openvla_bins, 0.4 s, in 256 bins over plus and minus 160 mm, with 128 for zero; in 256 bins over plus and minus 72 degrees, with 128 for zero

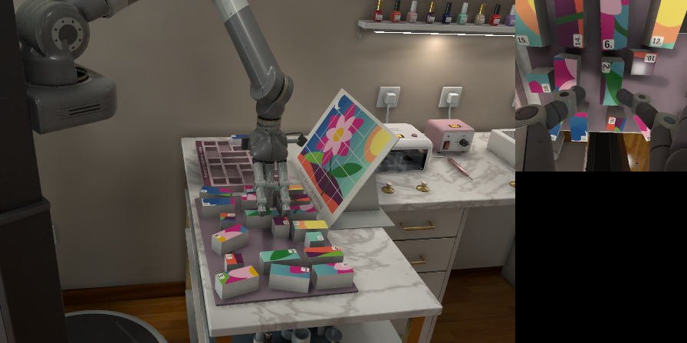R 16 49 1290, -6 89 45, 18 45 -87, 42, tips 0 -34 175, 30 122 159, 0 32 178, -30 125 156. Base. Camera 717, 6 -89 -44

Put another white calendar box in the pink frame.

128 142 120 128 128 128 70 128 128 128 128 128 128 128 128 128 128 128 128 128 128 128
